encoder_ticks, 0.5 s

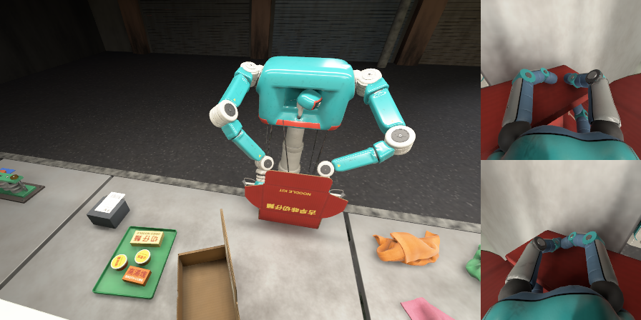R joints 77 26 -121 93 28 -52 -12, 470 -130 810, 53 3 -84, -62 69 -37, 10, tips 0 -3 120, 8 0 114, 0 20 119, -20 0 121. L joints 61 33 -96 95 25 -64 -34, 478 134 827, 54 0 -84, 59 71 39, 13, tips 0 15 119, 17 0 117, 0 -11 115, -9 0 119. Torso joints 554. Base. Camera 1132 -62 1619, -76 -18 -62, -23 97 -1
2925,2339,674,3107,2371,1460,1911,10,0,-3,120,8,0,114,0,20,119,-20,0,121,2742,2421,954,3130,2333,1323,1657,13,0,15,119,17,0,117,0,-11,115,-9,0,119,554,0,0,2048

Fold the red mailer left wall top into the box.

2921,2338,675,3105,2363,1449,1920,0,0,21,99,-2,0,106,-1,4,110,17,-12,89,2726,2428,947,3122,2320,1337,1662,12,0,8,117,22,4,120,-2,-21,121,3,4,114,554,0,0,2048
